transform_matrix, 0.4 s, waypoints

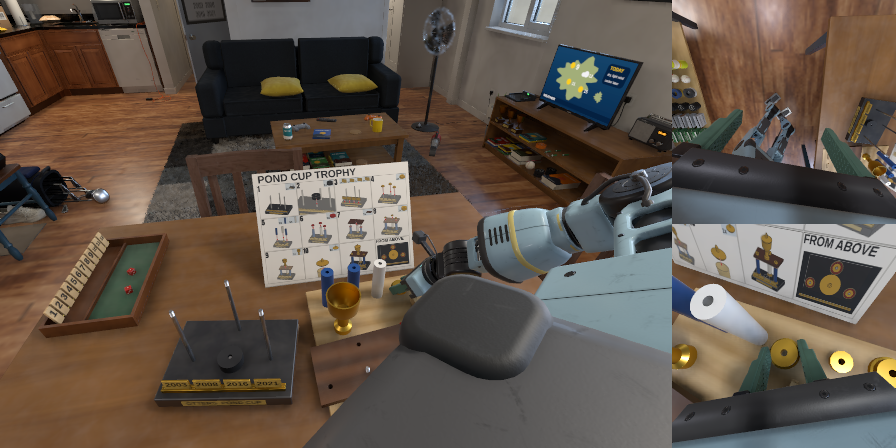R 405 -587 794, 61 0 -79, 0 -100 0, 38. L 298 261 1200, 0 1 -100, 64 -77 -1, 110. Base. Head -46 37. Camera 123 -63 1415, 56 -57 -60, -72 -70 0
right matrix: 0.791 -0.004 0.612 0.405 -0.003 -1.000 -0.002 -0.587 0.612 0.000 -0.791 0.794; gripper: 0.038
left matrix: 0.767 0.641 0.000 0.298 0.641 -0.767 0.011 0.261 0.007 -0.008 -1.000 1.200; gripper: 0.110
base: 0.000 0.000 0.000
head: -0.800 0.641

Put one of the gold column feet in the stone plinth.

right matrix: 0.791 -0.031 0.611 0.413 -0.024 -1.000 -0.019 -0.568 0.611 0.000 -0.792 0.910; gripper: 0.028
left matrix: 0.767 0.641 0.000 0.298 0.641 -0.767 0.010 0.261 0.007 -0.008 -1.000 1.200
